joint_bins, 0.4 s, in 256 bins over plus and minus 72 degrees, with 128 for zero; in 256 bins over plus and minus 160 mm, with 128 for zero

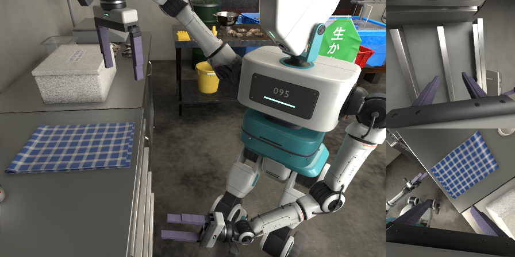R joints -21 139 37 71 133 -108 14, 427 -382 501, 0 0 -100, 0 -100 0, 128. L joints 13 -1 -41 62 -5 33 102, 531 -126 88, 68 -69 25, -18 17 97, 72. Torso joints 222. Camera 847 216 780, -64 -51 -57, -63 78 2

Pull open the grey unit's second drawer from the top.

128 128 128 128 128 128 128 255 129 125 130 120 128 135 126 143 128
